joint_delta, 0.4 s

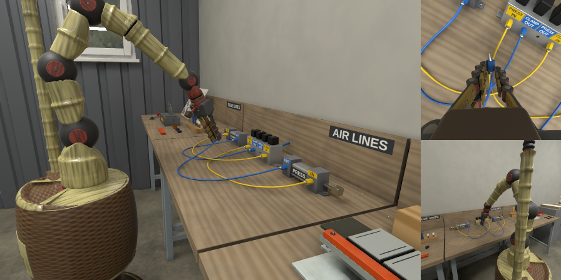R joints 17 -9 29 111 2 22 -26, 553 -159 104, 44 -12 -89, 7 -98 17, 16. Torso joints 60. Base. Camera -179 -942 365, 64 72 -25, 75 -67 0

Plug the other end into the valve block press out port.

R572698447302482707656484 B500500500
